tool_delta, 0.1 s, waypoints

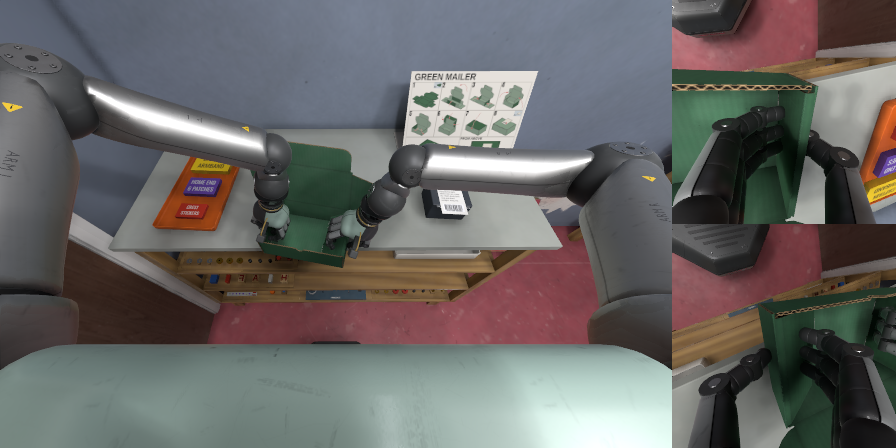R 20 585 318, -35 93 7, -92 -35 19, 31, tips 0 -23 144, 23 25 146, 0 26 146, -23 26 146. L -197 607 370, -24 97 6, -94 -25 21, 4, tips 0 15 145, 23 -7 143, 0 -7 143, -23 -6 143. Base. Head 0 57. Camera 1466, 0 84 54, 100 0 0

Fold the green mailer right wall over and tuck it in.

R501501507527500500498t500500500i500499500m500499500r500499500 L500498502499500500496t500474486i500510496m500509496r500507497 B500500500 E501500
